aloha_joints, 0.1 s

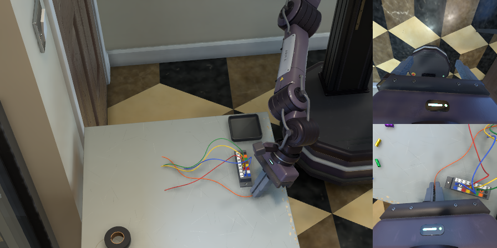R joints 65 30 -28 28 -36 -69 97, 698 -528 775, 17 -47 -87, -94 -35 0, 3. L joints 6 -6 -41 106 -1 -115 42, 373 -40 729, 0 0 -100, 0 -100 0, 110. Torso joints 598. Camera 1498 -744 2027, -64 4 -77, 9 100 -3
[0.109, -0.105, -0.707, 1.856, -0.024, -2.006, 0.736, 1.00, 1.136, 0.517, -0.494, 0.480, -0.623, -1.209, 1.689, 0.03, 0.598]

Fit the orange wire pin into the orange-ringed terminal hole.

[0.109, -0.106, -0.707, 1.855, -0.024, -2.006, 0.736, 1.00, 1.133, 0.517, -0.494, 0.482, -0.624, -1.208, 1.691, 0.04, 0.598]
